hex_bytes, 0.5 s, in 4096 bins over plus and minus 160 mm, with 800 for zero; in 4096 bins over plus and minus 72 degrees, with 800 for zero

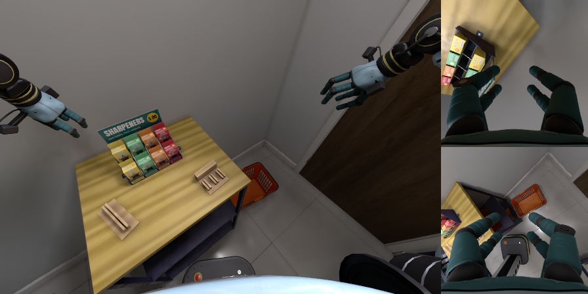R 365 285 441, -29 88 37, 94 33 -4, 44, tips 19 -30 131, 19 30 132, -19 30 131, -19 -30 131. L -467 325 357, -16 94 30, -93 -25 27, 46, tips 19 31 131, 19 -31 131, -19 -31 132, -19 31 131. Base. Camera 575, 0 77 64, 100 0 0

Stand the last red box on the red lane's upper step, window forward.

done
